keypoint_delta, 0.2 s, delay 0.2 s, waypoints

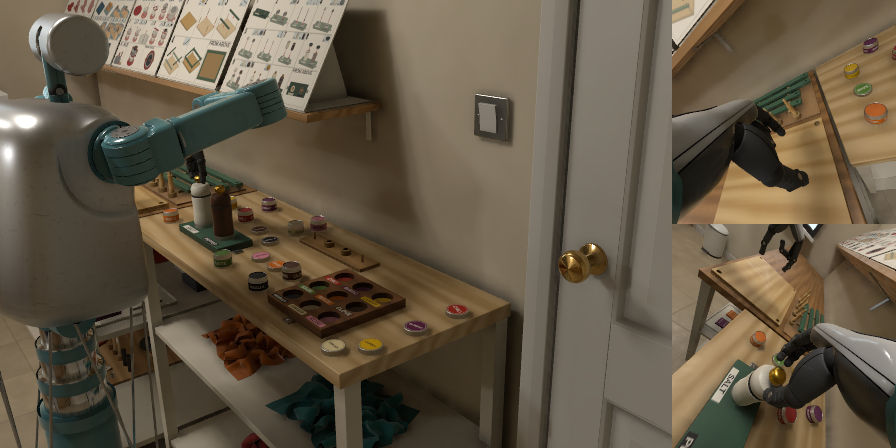R -385 496 1793, 0 100 0, -49 0 87, 46, tips 15 16 124, 24 77 126, 7 78 126. L -676 482 1961, 8 100 -5, -54 0 -84, 43, tips 15 -7 125, 15 -86 125, 6 -44 74. Base. Camera 656, -1 34 94, 100 4 0

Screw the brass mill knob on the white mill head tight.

R496502504494500510506500490t500505500i500494500m500494500 L500501500497500496502500503t500500500i500500500m500500500 B499500500
